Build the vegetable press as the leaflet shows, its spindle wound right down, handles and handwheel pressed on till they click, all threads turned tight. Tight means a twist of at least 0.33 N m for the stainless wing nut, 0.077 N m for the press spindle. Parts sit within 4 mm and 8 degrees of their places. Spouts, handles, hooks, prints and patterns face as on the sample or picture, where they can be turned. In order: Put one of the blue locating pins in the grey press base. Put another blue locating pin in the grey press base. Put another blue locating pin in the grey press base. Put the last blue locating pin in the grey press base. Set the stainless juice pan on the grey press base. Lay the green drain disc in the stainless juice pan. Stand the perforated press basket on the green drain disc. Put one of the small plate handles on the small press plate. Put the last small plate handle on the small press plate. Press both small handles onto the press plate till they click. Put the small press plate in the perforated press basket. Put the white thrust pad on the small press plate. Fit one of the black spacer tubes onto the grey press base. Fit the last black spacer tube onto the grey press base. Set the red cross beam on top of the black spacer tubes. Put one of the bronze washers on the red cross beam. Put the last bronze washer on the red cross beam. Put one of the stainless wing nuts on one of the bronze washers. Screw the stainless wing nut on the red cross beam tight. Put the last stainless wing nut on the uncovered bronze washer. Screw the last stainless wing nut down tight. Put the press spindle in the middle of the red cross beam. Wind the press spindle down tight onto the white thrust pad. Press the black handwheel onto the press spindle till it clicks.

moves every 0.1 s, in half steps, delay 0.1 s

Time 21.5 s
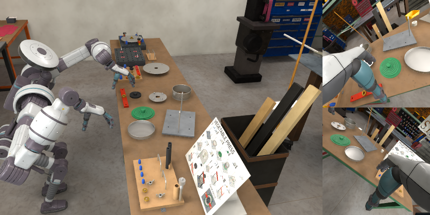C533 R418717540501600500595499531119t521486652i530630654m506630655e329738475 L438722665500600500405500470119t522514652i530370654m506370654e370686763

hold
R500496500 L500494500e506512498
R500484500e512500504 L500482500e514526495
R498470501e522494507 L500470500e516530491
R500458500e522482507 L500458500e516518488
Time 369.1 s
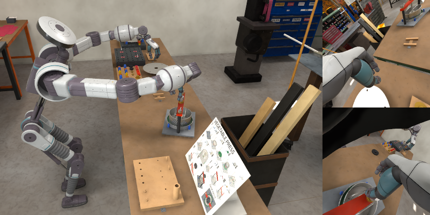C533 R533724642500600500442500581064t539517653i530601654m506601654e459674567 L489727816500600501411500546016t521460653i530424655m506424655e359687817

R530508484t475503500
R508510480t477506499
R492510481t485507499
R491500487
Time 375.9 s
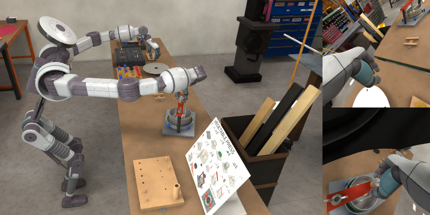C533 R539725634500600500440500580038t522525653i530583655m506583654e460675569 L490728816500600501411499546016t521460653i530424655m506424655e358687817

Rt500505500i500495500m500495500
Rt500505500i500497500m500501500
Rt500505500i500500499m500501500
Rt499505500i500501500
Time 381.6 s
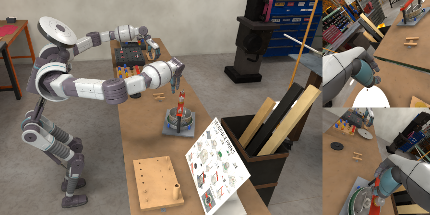C533 R526716650500600500522500597035t522531652i530585654m506588654e446663542 L490728816499600501411499546016t521460653i530424655m506424655e359688817

R431540579501484502500t500498500e513506518
R431542579501482502500i500502500e517508524
R432546577501482502500e519508531
R433542579503484500500e520506532 Le498496501
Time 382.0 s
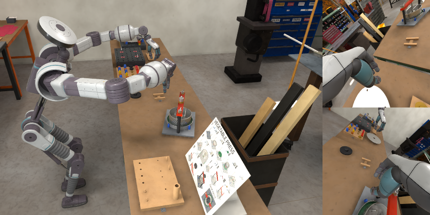C533 R511724666500600500510500599040t521528653i530587655m506589654e449665547 L490728816499600501411499546016t521460653i530424655m506424655e358687817

R431548579500484500500e521514534
R435534581502484499500e523504543
R431546579501484502500e526508550
R432546577501484502500e525512549
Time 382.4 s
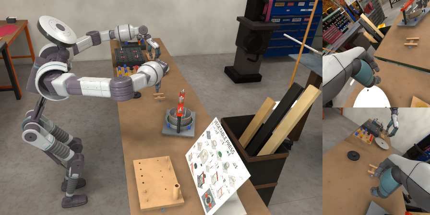C533 R496733682501600500499500600041t521528653i530588655m506589654e453665555 L490727817500600501411500546016t521460653i530424655m506424655e358686817

R433538579500482500500e524510551
R432544577500484500500e526512558
R432544577501484502500e525516563
R432544577501484502500e523516564
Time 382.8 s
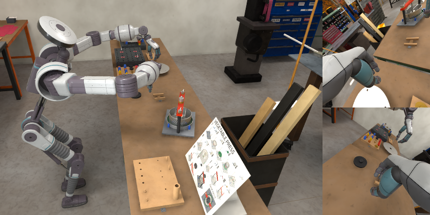C533 R482742698500600500486500599041t521528653i530588655m506589654e458667567 L490728817500600501411499546016t521460653i530424655m506424655e358686817

R432544577502484499500e521512568
R432544577502484499500e520514574
R432546577501484502500e520524577
R434550576501484502500e518528581
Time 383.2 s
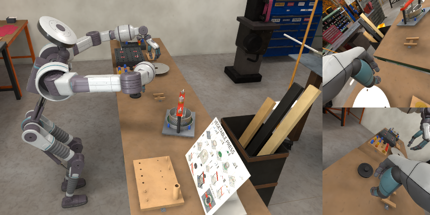C533 R467752714500600500475500597041t521527653i530588655m506589654e463670581 L490728817500600501411500546016t521460653i530424655m506424655e358686817

R440550572502484499500e514526578
R446546563502486499500e510524569
R460544543500490500500e507526551
R477530526e504518529
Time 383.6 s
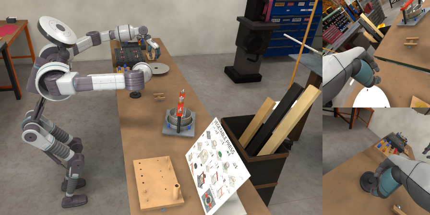C533 R454762729500600500464500593041t521527653i530588655m506589654e466675598 L490728817500600501411499546016t521460653i530424655m506424655e358686817

R491516511503498500500e501512509
R497506502
hold
hold
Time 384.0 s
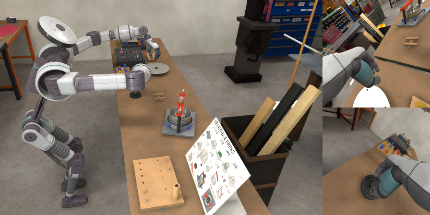C533 R451766732499600500462499592041t521527653i530588655m506589654e466678602 L490728816500600501411499546016t521460653i530424655m506424655e358686817

hold
hold
hold
R504514502
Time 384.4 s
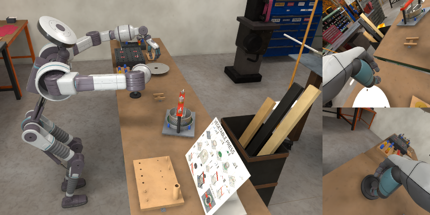C533 R451766732499600501462499592041t521528653i530588655m506589654e466678602 L490728817500600501411499546016t521460653i530424655m506424655e358686817

R506528505497500500500
R505532504
R502526503t500502500i500498500m500499500
R500518500t500505500i500495500m500495500
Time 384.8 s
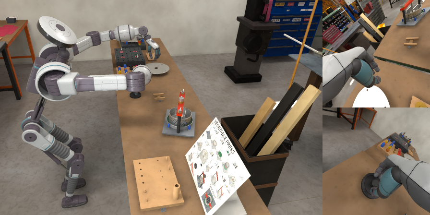C533 R452771733500600499462500592041t521528653i530588655m506589654e466681603 L490728816500600501411499546016t521460653i530424655m506424655e358686817

hold
Rt500505500i500495500m500496500
Rt500504500i500495500m500495500
Rt500504500i500495500
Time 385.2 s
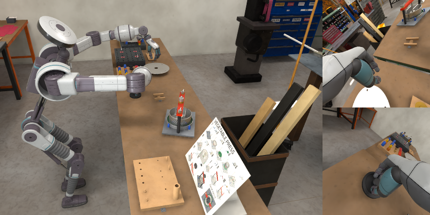C533 R452773733500600500462500592031t522532653i530583655m506584654e466682604 L490728816500600501411499546016t521460653i530424655m506424655e358686817

Rt500499500i500498500m500495500
Ri500501500m500495500
Ri500501500m500495500
Rt500504499i500497499m500500499
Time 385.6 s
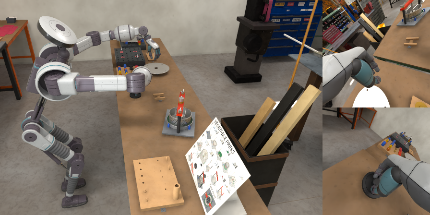C533 R452773733500600500462500592027t521532653i530581655m506579654e466682604 L490728817500600501411499546016t521460653i530424655m506424655e358686817

R500502500t501512498i500492498m500499499
R500498500t501517496i500489497m500498498
R500482500m500496498e499484496
R502460499e498470494
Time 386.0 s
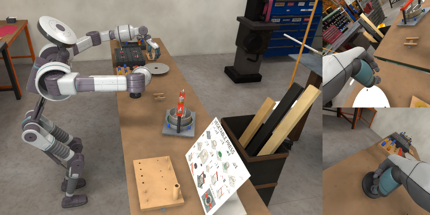C533 R452773733500600499462500592024t522535653i530579654m506579654e466682604 L490728816500600501411499546016t521460653i530424655m506424655e358686817

R505428494t501515496i499489497m500495498e497462485
R512406486e495456472
R523398474t502517496i499488497m500494499e493456459
R534402461t502519495i499487496m500494498e490458448
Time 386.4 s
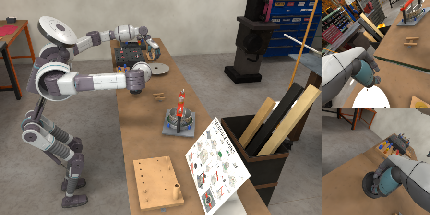C533 R453760732500600500462500592023t521535653i530579654m506578654e466675600 L490728817500600500411499546016t521460653i530424655m506424655e358687817

R543410447t502520495i500486496m500493498e489468439
R554420437t502520494e488478435
R559434431e488492435
R564440428e487492436
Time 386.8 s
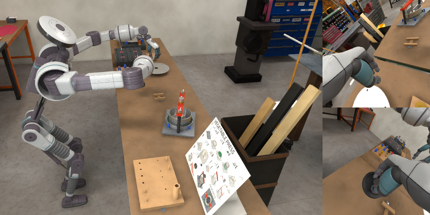C533 R462741722500600500462500592023t521536653i530579655m505578654e464668588 L490728816500600501411499546016t521460653i530424655m506424655e358687817

R568448423e486492439
R570458419e486498442
R571464417e485502444
R573468416e486504449
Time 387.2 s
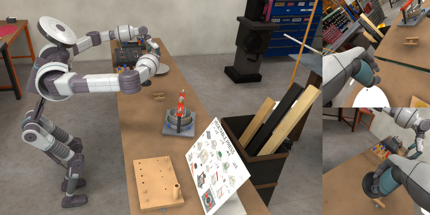C533 R476730706500600500462500592022t521536653i531578655m505578654e461667575 L490728816500600501411499546016t521460653i530424655m506424655e358687817

R573474416e486506453
R575474415e487502460
R573474416e487500465
R573474416e489500471
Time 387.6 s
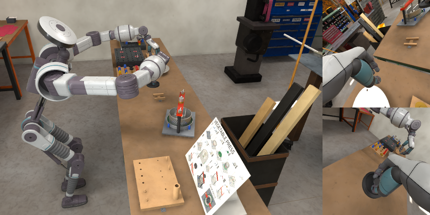C533 R492723689500600500462500592022t521536653i531578655m505578654e458668565 L490728816500600501411499546016t521460653i530424655m506424655e358687817

R573474416e490502475
R573474416e493500483
R573474416e492496486
R573474416e497498492
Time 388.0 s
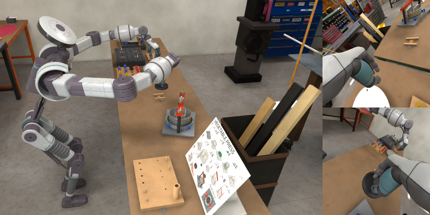C533 R507718671500600500462500592022t521536653i531579655m505578654e456669559 L490728816500600501411499546016t521460653i530424655m506424655e358687817

R573474416e498498497
R575478415e500496503
R575480415e505496511
R573482416e507496517
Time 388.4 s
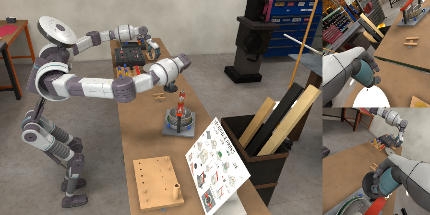C533 R523713654500600500462500592022t521536653i531579655m505578654e455669558 L490728816500600501411499546016t521460653i530424655m506424655e358687817

R567488425e508496521
R556496438e509498523
R535510460
R519516482
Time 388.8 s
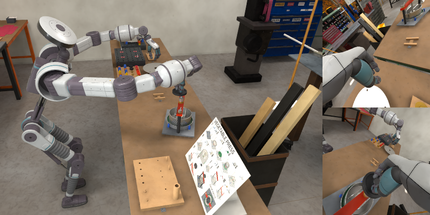C533 R538710638500600500462500592022t521536653i531579655m505578654e457669561 L490728816500600501411499546016t521460653i530424655m506424655e358687817

R508514497
hold
hold
Rt503519494i499486495m501493497
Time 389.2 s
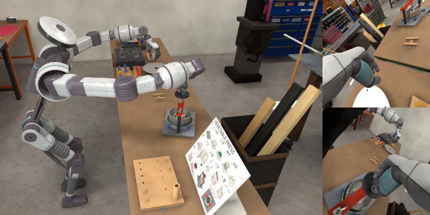C533 R540713635500600500462500592022t521536653i531579655m505578654e457670562 L490728816500600501411499546016t521460653i530424655m506424655e358687817

hold
hold
R499502498501500502500
R498504497504500502500
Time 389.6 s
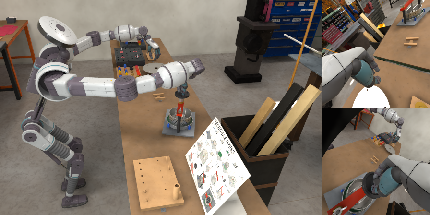C533 R540712635500600499462501592023t521535653i530578654m506578654e457670562 L490728816500600501411499546016t521460653i530424655m506424655e358687817

R499506496504500502500
R499506496504500502500
R499504498
R498504501
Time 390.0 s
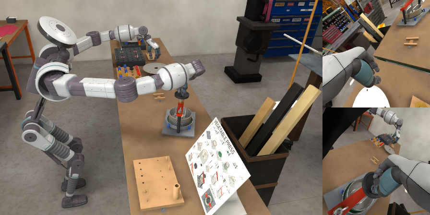C533 R540714635499600502462498592023t521535653i530578654m506578654e457671562 L490728816500600501411499546016t521460653i530424655m506424655e358687817

R498510501
R500516500
R502518499
R500516500
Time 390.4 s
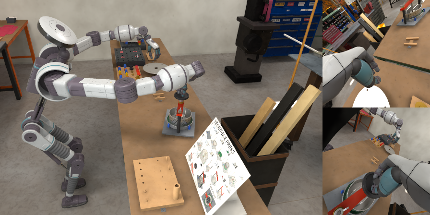C533 R540716635498600502462498592023t521535653i530578654m506578654e457672561 L490728817500600501411499546016t521460653i530424655m506424655e358687817

R500510500
hold
hold
hold
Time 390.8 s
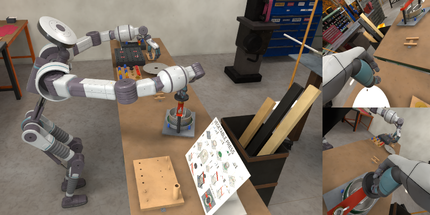C533 R540718635498600502462498592023t521535653i530578654m506578654e457673561 L490728816500600501411499546016t521460653i530424655m506424655e358687817

R500516500
R500530500
R500542500e499514496
R502554499501500502500e501518494
R502554499e500518493
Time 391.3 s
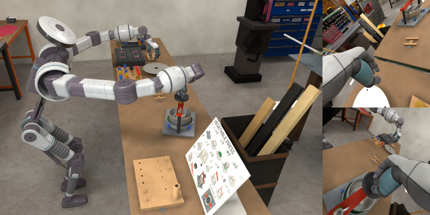C533 R539718635499600502462498593022t521535652i530577654m506577653e457674561 L489728816500600501411500546016t521460653i530424655m506424655e358687817

R503552498
R503536498
R503518498
R503504498
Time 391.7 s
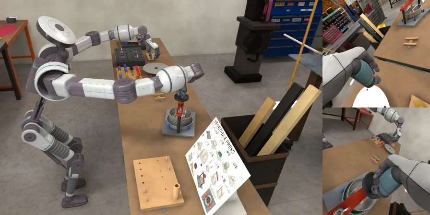C533 R539718635500600501462498593022t520534652i530577653m506577653e457673561 L489728817500600500411500546016t521460653i530424655m506424655e358687817

R502494499
R500492497
hold
hold
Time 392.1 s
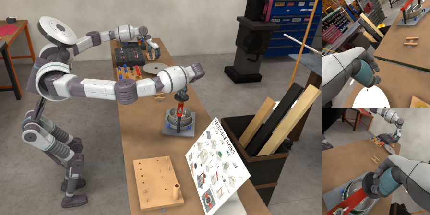C533 R540718635498600502462498592023t521535652i530578654m506578654e457674561 L490728817500600501411499546016t521460653i530424655m506424655e358687817

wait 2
R500496500t501510498i499493498m500497499
R500500500t500499500i500499500m500499500
Ri500501500m500501500
hold
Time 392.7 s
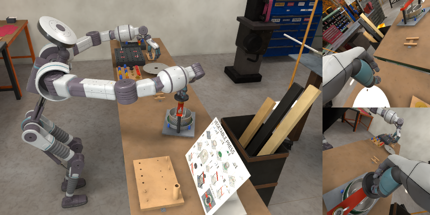C533 R540718635498600503462497592025t521534653i530579655m506578654e457674561 L490728816500600501411499546016t521460653i530424655m506424655e358687817

Rt500500499i500501500m500501500
Rt500499500m500501500
Rt500495500i500505500m500505500
Rt500494501i500507500m500509500
Rt500496501i499507500m500507500
R501498502t500499501i499503500
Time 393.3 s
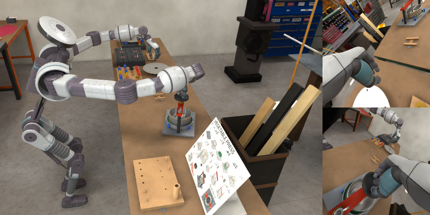C533 R540718635498600503462497592034t521530652i531584655m506584654e457674561 L490728816500600501411499546016t521460653i530424655m506424655e358687817

R501484502
R497468500t500499500i500501500m500501500e498482501
R489448498t500495500i500505500m500505500e494470495
R477440495t500491500i500508500m500508500
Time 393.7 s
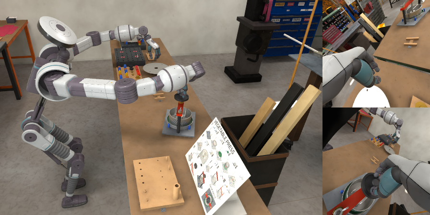C533 R540715635498600503462497592039t521528653i530588655m506588654e457672561 L490728816500600501411499546016t521460653i530424655m506424655e358687817

R453444492t500489500i500511500m500511500
R428460485t500489500i500511500m500511500
R414464482t500489500i500511500m500511500e455490419
R408466482t501490500i500509500m500509500e452484421
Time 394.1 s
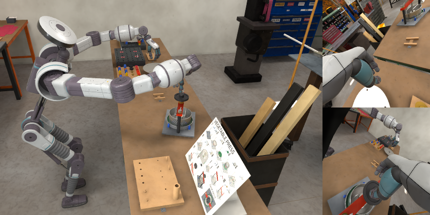C533 R530704633499600502462498593061t521518653i530599655m506599655e453668552 L490728817500600500411499546016t521460653i530424655m506424655e358687817

R412470484
R422472487
R443482492t500499500
R464490494
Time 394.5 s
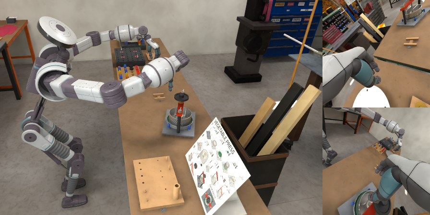C533 R513697629499600502462498593079t522508653i530608655m505608655e443666537 L490728816500600500411500546016t521460653i530424655m506424655e358687817

R485494496
hold
hold
hold
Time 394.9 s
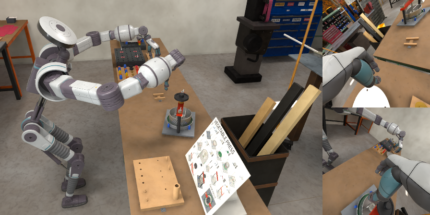C533 R508696628499600502462497592080t522508653i530608655m506608655e441666534 L490728816500600501411499546016t521460653i530424655m506424655e358687817

hold
hold
hold
hold
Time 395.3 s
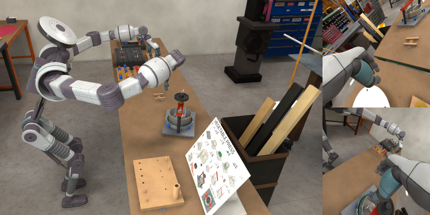C533 R508696628498600502462497592080t522508653i530608655m506608655e441666534 L490728816500600501411499546016t521460653i530424655m506424655e358687817

hold
hold
hold
hold
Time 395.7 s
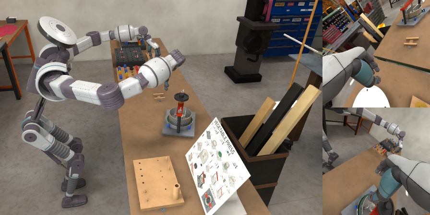C533 R508696628498600502462497592080t522508653i530608655m506608655e441666534 L490728816500600501411499546016t521460653i530424655m506424655e358687817

done
